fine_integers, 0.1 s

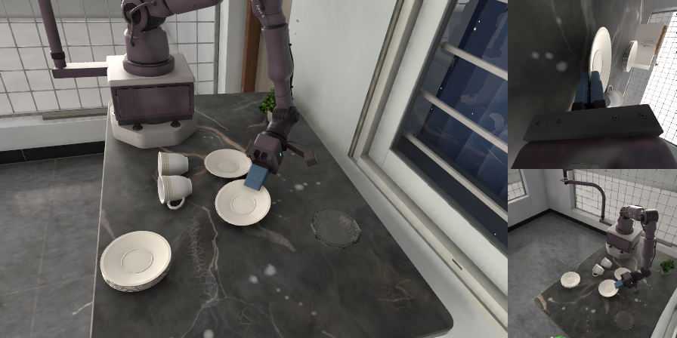R 365 174 796, 58 -58 -57, 41 -40 82, 2. Camera 911 -66 1302, -73 31 -61, 33 94 9
36467,17414,79591,20456,8478,4383,247

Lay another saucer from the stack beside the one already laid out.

36439,17536,78503,20469,8465,4402,1447
